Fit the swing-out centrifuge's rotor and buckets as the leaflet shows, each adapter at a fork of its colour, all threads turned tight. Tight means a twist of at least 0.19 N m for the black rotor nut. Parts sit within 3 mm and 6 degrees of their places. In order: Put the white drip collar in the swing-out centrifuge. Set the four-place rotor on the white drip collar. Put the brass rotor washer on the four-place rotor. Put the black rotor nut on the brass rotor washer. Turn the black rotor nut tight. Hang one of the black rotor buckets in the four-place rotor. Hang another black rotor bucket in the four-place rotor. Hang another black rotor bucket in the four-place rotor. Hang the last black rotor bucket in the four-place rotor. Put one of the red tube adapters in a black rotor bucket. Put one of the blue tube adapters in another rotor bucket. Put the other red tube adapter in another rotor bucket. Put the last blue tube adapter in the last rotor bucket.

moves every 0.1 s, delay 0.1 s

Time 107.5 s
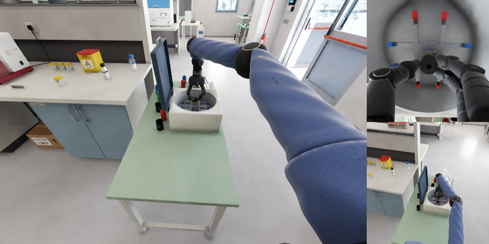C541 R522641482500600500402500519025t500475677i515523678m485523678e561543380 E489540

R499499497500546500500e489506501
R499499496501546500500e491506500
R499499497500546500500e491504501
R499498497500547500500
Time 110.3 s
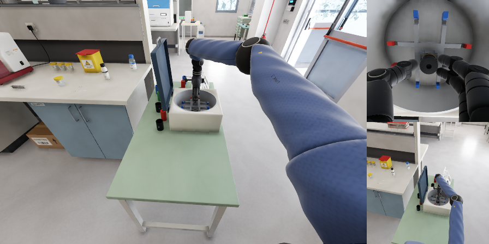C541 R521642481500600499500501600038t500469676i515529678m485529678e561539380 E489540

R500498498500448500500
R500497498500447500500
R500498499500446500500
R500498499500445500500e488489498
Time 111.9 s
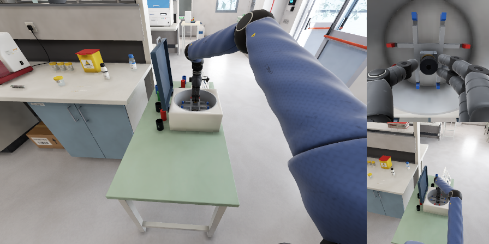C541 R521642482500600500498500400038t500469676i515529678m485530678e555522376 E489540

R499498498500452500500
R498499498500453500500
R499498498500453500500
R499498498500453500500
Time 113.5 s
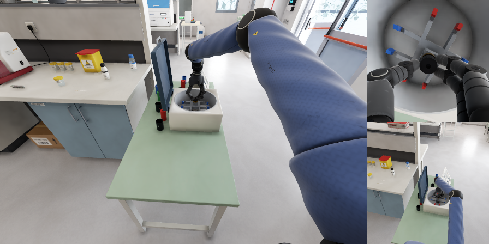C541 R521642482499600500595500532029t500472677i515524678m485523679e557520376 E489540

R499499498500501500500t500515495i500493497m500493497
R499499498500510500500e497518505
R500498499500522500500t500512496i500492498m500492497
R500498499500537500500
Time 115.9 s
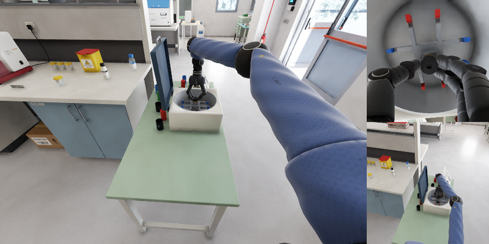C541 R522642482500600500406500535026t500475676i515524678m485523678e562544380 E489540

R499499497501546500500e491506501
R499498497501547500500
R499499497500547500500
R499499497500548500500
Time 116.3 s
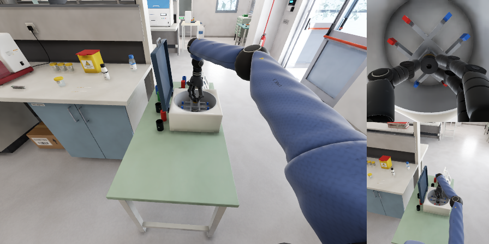C541 R522644481500600500451500587026t500475676i515524678m485523678e563546380 E489540

R498498498500548499500i500491497m500491498
R499499498500543500500e489500500
R499498498501535500500e491498500
R500498498501523500500
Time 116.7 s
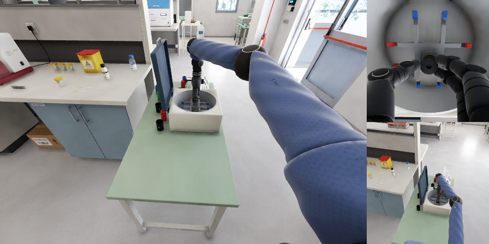C541 R521643481500600499518501598025t500475676i515524678m485523678e562545380 E489540

R500499498500510500500e492501500
hold
hold
hold
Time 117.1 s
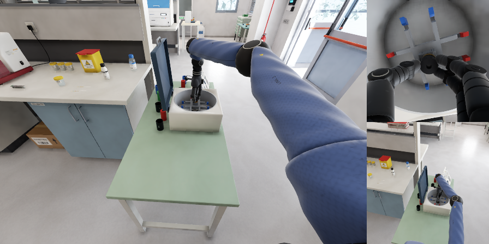C541 R521642482500600500539500592025t500475676i515524678m485523678e562542380 E489540

Rt500506499i500496499m500496499
Rt500501500i500499500m500499500
Rt500499500i500502500m500502500
Rt500498500i500503500m500503500
Rt500496500i500504500m500504500
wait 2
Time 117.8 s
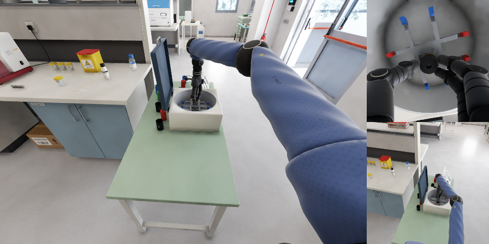C541 R521642481499600500538500592032t500472677i515527678m485525678e562542380 E489540

Rm500503500
R499498498500494500500i500501500
R499498497500483500500
R499498497500470500500e490496500
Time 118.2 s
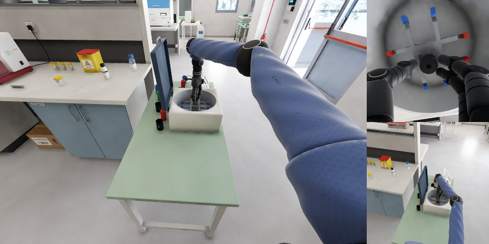C541 R521642481499600500532501595037t500470677i515529678m485529678e562542380 E489540

R500498498500457500500
R500497499500450500500
R501498498500448500500
R500498499500447500500e490489498
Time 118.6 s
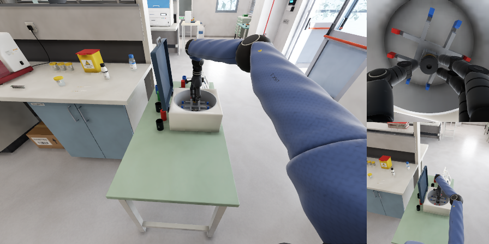C541 R521642481500600499467500594037t500470677i515529678m485530678e561538380 E489540

R501498499500446500500
R500498498500445500500
R500498499500445500500
R500498499500445500500
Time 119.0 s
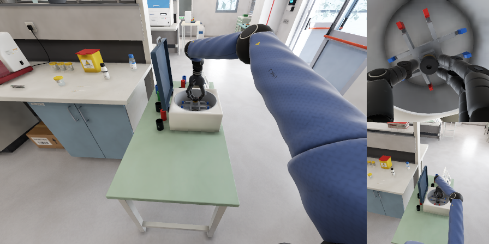C541 R522642482500600499408500539037t500470677i515529678m485530678e559531378 E489540

R499498499500445500500
R499498499501446500500
R500497499501449500500
R500498499500452500500
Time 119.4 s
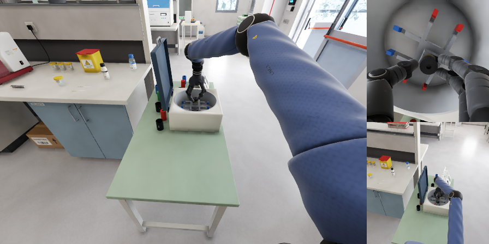C541 R522642482500600500409500459037t500470677i515529678m485530678e557524377 E489540

R499498499500453500500
R498499499500452500500
R499499499500452500500
R499499499500453500500
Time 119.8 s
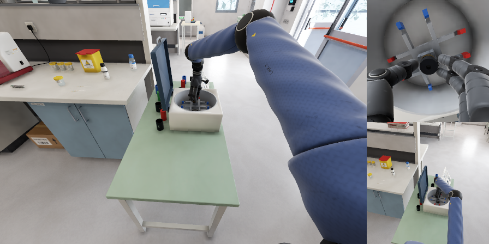C541 R522642482500600500460500408037t500470677i515529678m485530678e556521376 E489540

R499498498500453500500
R498498498500452500500
R498498498500452500500
R499498498500452500500
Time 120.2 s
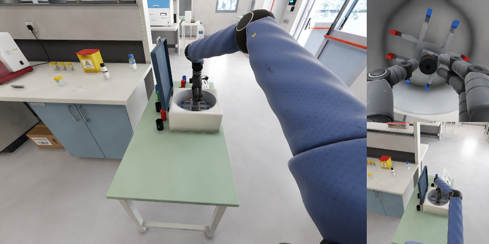C541 R521642482500600500531500405037t500470677i515529678m485530678e556521376 E489540

R499498498500452500500
R499498498500452500500
R499498498500453500500
R499498498500453500500
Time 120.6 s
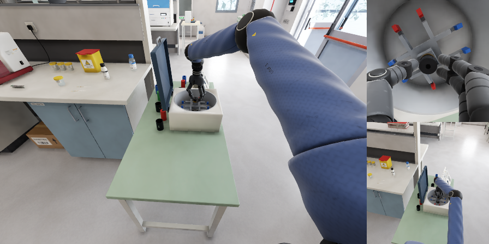C541 R521642482500600500586500450037t500470677i515529678m485530678e556521376 E489540

R499499498500452500500
R499499498500454500500
R500498497500462500500
R500498498500473500500t500505500i500495500m500494500
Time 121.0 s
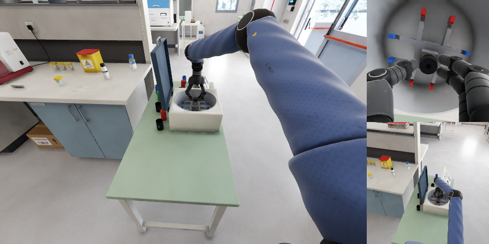C541 R521642482500600500599500517037t500470677i515529678m485530678e556521376 E489540

R499498498500487500500
Rt500505500i500495500
Rt500500499i500495500m500494500
R500498499500500500500t500499500i500499500m500494500
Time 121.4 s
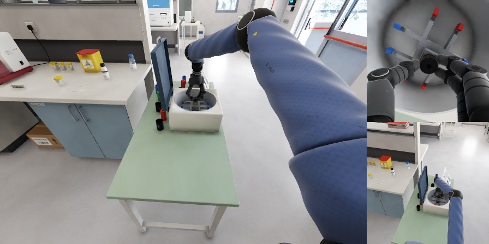C541 R521642482500600500594500534029t500474677i515525678m485525678e556521376 E489540

Rt500505499i500498499m500497499
R499499498t500510497i500495498m500496498
Rt500511497m500496498
R499498498500503500500i500494498m500494498e497512503
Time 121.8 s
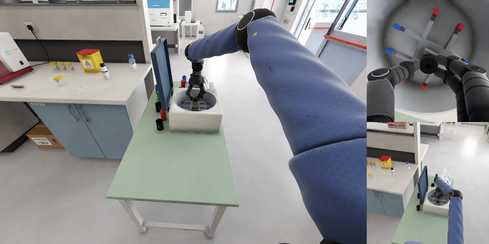C541 R521642482499600500594501534026t500474676i515524678m485523678e556521376 E489540

R500498499500514500500e498519505
R500498499500527500500i500493498m500493497
R500498499501541499500t500509497m500492497
R500498499501551499500t500510497i500492498m500491497
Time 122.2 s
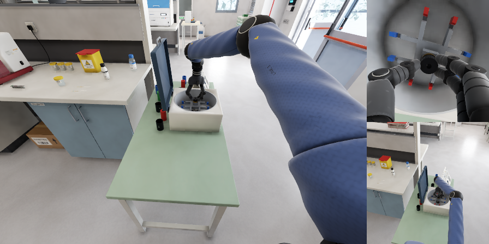C541 R521642482499600500600501506026t500475676i515524678m485523678e558525377 E489540

R500498499500555500500t500512496i500491497
R501498499500555500500
R501498499500555500500
R501498498500555500500i500492498
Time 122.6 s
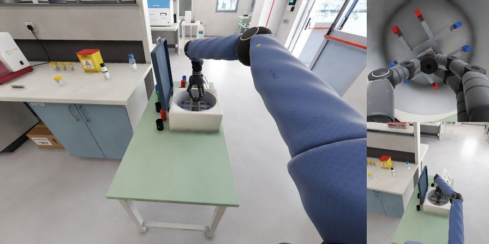C541 R521642482500600500572500431025t500475676i515523678m485523678e560532379 E489540

R501498498500554500500
R501499498500552499500
R501498497500552499500
R501498497500552500500
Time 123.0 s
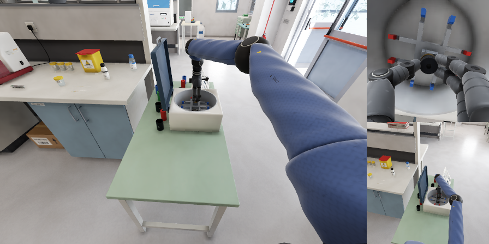C541 R521642482500600500499500400025t500475676i515523678m485523678e560539380 E489540

R501499497500551500500
R501498496500550499500
R500498496500549499500e490511501
R500499496500549500500e491507501
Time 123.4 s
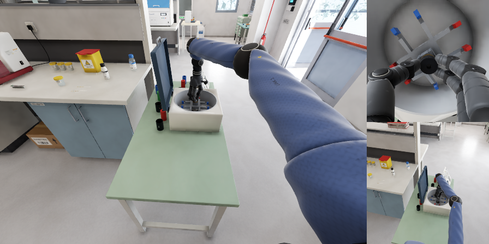C541 R522643482500600500429500429025t500475676i515523678m485523678e560544380 E489540

R500498496500548500500e491506501
R500498496500548500500e490506501
R500498496500547499500e491504500
R500498496500546499500e491503500
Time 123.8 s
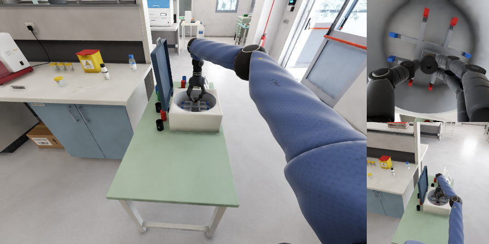C541 R522644482500600500400500495025t500475676i515523678m485523678e561546380 E489540

R499498496500546500500e490507501
R499499496500546500500e489507501
R499499496500546500500e490504500
R499498496500546499500e491504500
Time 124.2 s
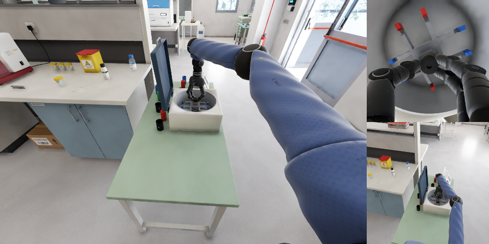C541 R522643482500600499420500561025t500476676i515524678m485523678e561545380 E489540

R498498497500547499500e490506501
R498499497500547500500
R499498497501547500500e491507501
R499498497501547500500e491502500
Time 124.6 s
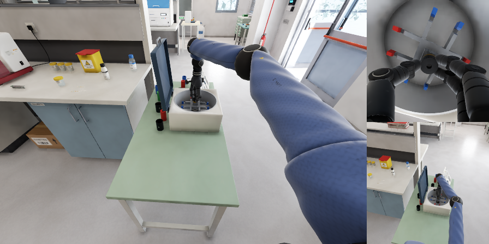C541 R522643481499600500480500598025t500476676i515524678m485523678e562545380 E489540

R499498498500541500500e489501501
R499498498500532500500e488501501
R499499498500519500500
R499498498500507500500
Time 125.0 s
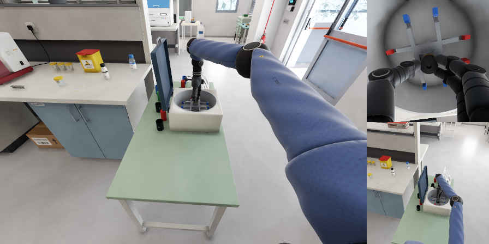C541 R521643481500600500534500594025t500476676i515523678m485523678e562543380 E489540

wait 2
Rt500507498i500495499m500494499
Rt500501500i500499500m500499500
Rt500499500i500501500m500501500
Rt500498500i500503500m500503500
Rt500497500i500504500m500504500
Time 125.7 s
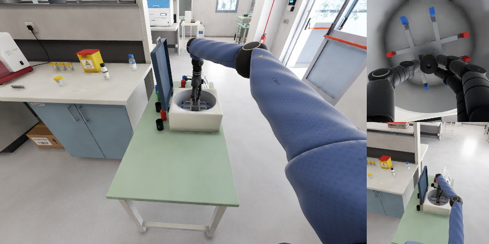C541 R521643482499600500537501593027t500474677i515524678m485524678e561543380 E489540

R500499497t500496500i500504500m500504500
hold
Ri500502500m500502500
hold
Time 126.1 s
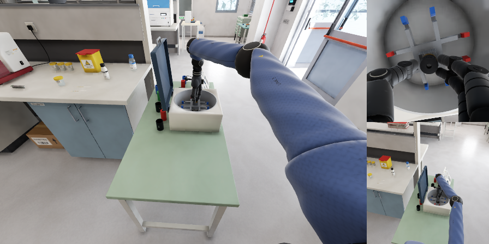C541 R521643481499600500537501593036t500470677i515528678m485528678e562543380 E489540

hold
R499498498500496500500e491500500
R500498498500485500500e490497500
R500498497500472500500
R500498498500460500500
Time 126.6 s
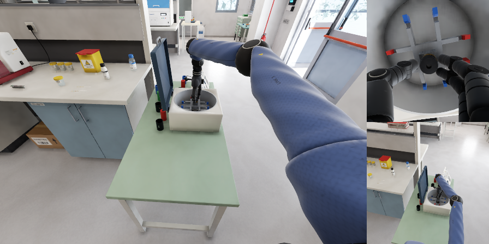C541 R521643481499600499527501596037t500469677i515529678m485529678e561541380 E489540

R500498498500451500500
R500498498500448500500e490491499
R500498498500448500500
R500497499500447500500
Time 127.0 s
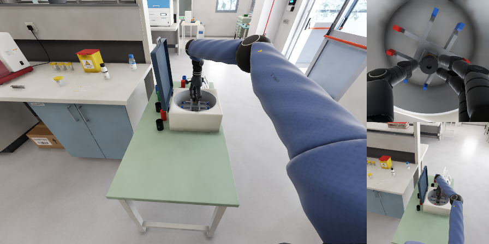C541 R522643481500600499460501591037t500469677i515529678m485529678e561537379 E489540

R500499499500446500500
R501498499500446500500e489489498
R501498499500445500500
R499497499500445500500
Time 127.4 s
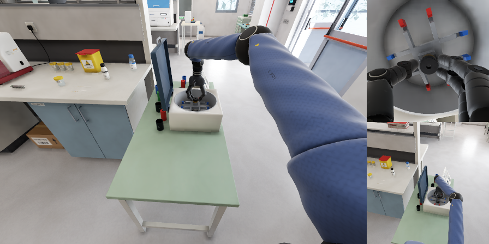C541 R522643482500600499406500533037t500469677i515529678m485529678e559530378 E489540

R499498498500446500500
R499498499501449500500
R499499499500452500500
R499498499500453500500
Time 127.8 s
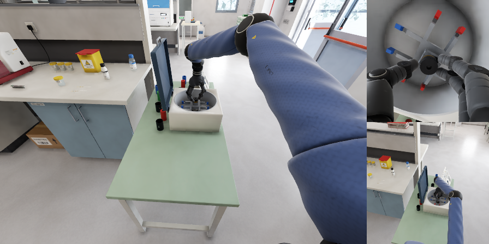C541 R522643482500600500411500454037t500469677i515529678m485529678e556523377 E489540

R499498499500452500500
R500498499500452500500
R499498499500453500500
R498499498500453500500
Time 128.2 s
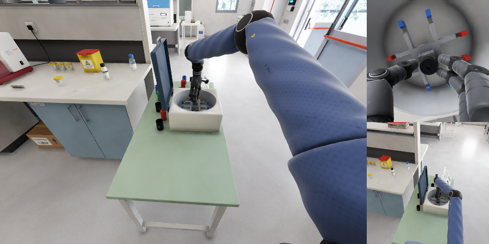C541 R522643482500600500465500406037t500469677i515529678m485529678e555522377 E489540

R498498498500453500500
R499498498500453500500
R499498498500452500500
R499499498500452500500
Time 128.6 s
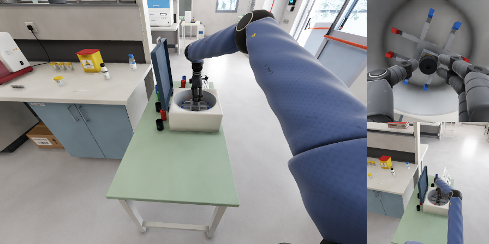C541 R521643482500600500535500406037t500469677i515529678m485529678e556522376 E489540

R498498498500453500500
R499498498500453500500
R499498498500452500500
R499499498500452500500
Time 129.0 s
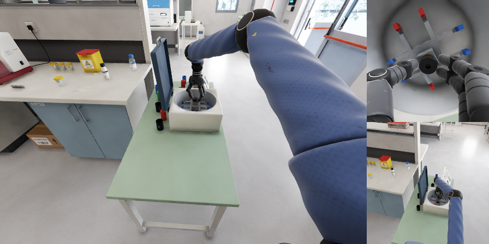C541 R521643482500600500588500453037t500469677i515529678m485529678e556521376 E489540

R499498498500454500500
R500498498500461500500
R500498498500471500500t500505500i500495500m500495500
R499499498500484500500t500506500m500494500
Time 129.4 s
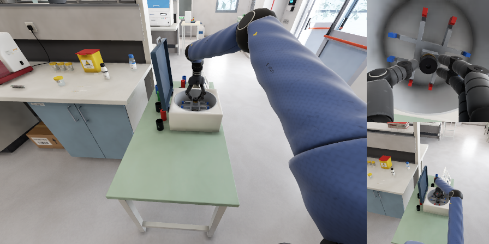C541 R521643482499600500598500519037t500469677i515529678m485529678e557521376 E489540

R499498498t500506500i500494500m500494500
Rt500501500i500494500m500494500
Ri500498500m500494500
Rt500510497i500494498m500493498
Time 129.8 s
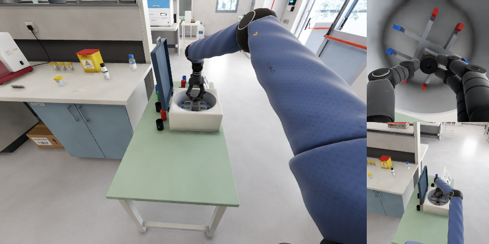C541 R521643482499600500594501533028t500474677i515524679m485524679e557521376 E489540

Rt500520493i500488495m500488495
Rt500526489i500483493m500483493
R500498498500502499500m500483493e495515504
R500498498500512499500t500525490i500482494m500482493
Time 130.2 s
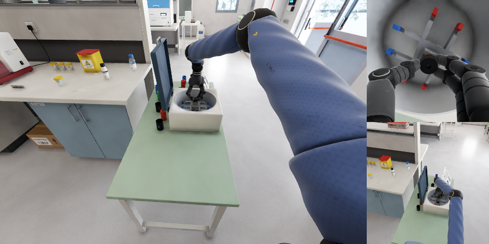C541 R521643481499600500595501533024t500475677i515523678m485522678e557521376 E489540

R500498499500525500500t500524490
R500498499500539500500
R500498499500551500500
R500498499500556500500
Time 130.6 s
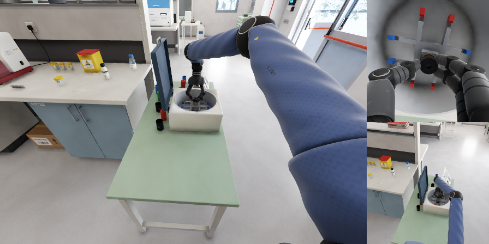C541 R521643482500600500600500497024t500476676i515523678m485522678e558526377 E489540

R500498499501557500500
R501498498501556500500
R501498498500554500500
R501498498500554500500
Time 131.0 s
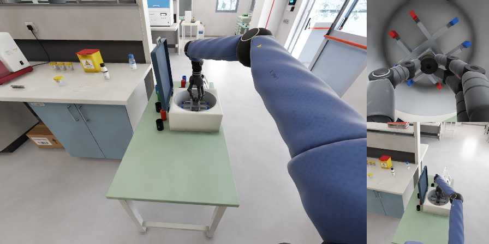C541 R521643482500600501564501423024t500476676i515522678m485522678e561534379 E489540

R500498498500554500500
R501498498500553500500
R501498497500552500500
R501498497500551499500
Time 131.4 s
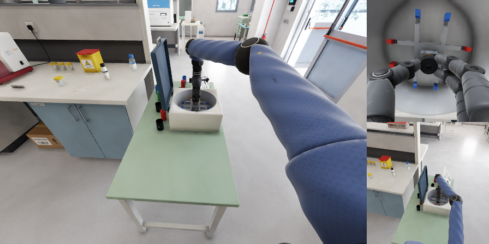C541 R521643482500600500487500401024t500476676i515522678m485522678e561541380 E489540

R501498497500549499500
R500498496501547500500
R501498496501547500500e494508501
R501498496500547500500e488503500
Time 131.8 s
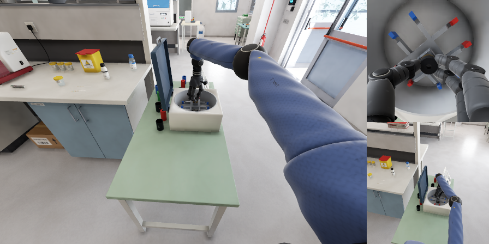C541 R522643482500600500423500436024t500476676i515522678m485522678e561545380 E489540

R500498496500547500500e489502500
R500498496500547499500e490507501
R500498496500547499500e490505501
R499498496500547499500e490505501
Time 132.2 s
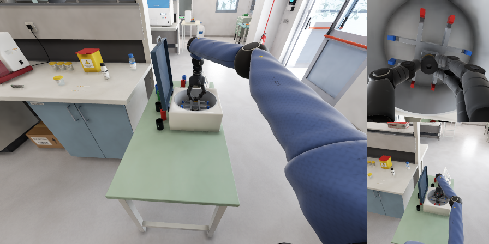C541 R522643482500600500400500503024t500476676i515523678m485522678e561545380 E489540

R499498496501546500500e490505500
R499498497500540500500e491500500
R500498497500532500500e489495500
R499498497500530499500e488494500
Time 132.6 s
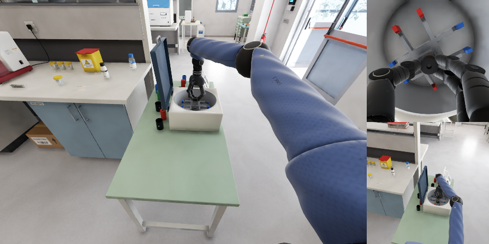C541 R522642482499600500423500564024t500476676i515523678m485522678e562543380 E489540

R499498497500531499500e491495499
R499498497500532500500e489495500
R499498497500530500500e490498500
R500498498500527499500m500479493
